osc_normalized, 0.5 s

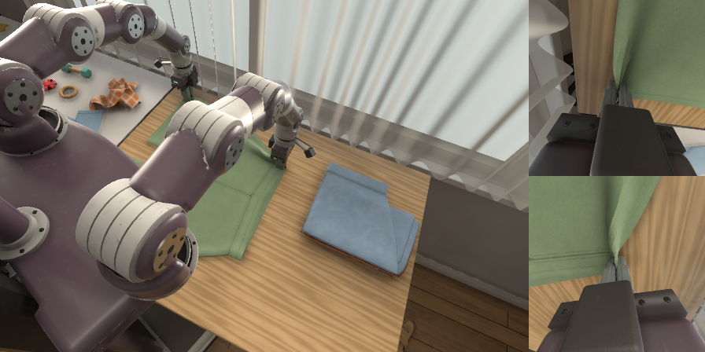R 551 -85 16, 0 0 -100, 96 27 0, 7. L 548 365 21, 0 0 -100, -96 -27 0, 8. Base. Camera 37 -402 847, 44 33 -83, 65 -75 5

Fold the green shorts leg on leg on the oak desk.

[-0.039, -0.008, 0.101, 0.009, -0.059, 0.006, 0.86, -0.113, -0.037, 0.273, 0.000, 0.000, 0.000, 0.91, 0.000, 0.000, 0.000]
